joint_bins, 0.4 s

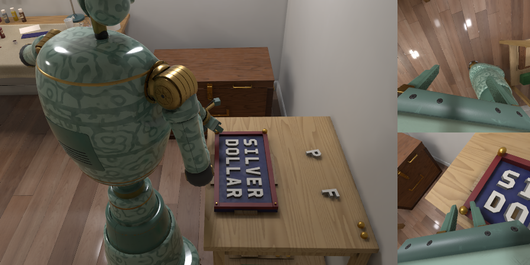R joints -1 15 -34 116 9 -96 -98, 395 -167 65, 59 -16 -79, -27 -96 0, 30. L joints 23 67 -46 108 87 -89 61, 349 383 73, 0 0 -100, 0 -100 0, 110. Torso joints 418. Base. Camera -613 -767 1055, 62 43 -65, 53 -84 -5

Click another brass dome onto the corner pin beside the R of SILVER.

106 151 163 152 145 123 138 69 128 128 128 128 128 128 128 255 128 128 128 128
